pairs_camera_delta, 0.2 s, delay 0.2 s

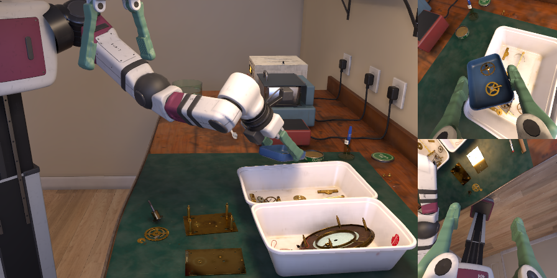R -144 -131 654, 0 93 35, -70 26 -67, 100. L 170 22 962, 52 55 65, 65 24 -72, 76. Camera 488, 0 -93 -36

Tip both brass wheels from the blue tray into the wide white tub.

R: position x=+0 y=+0 z=+0 | L: position x=-10 y=-3 z=-12 rotation rx=-10.2 ry=-13.4 rz=-1.6 grip=-7
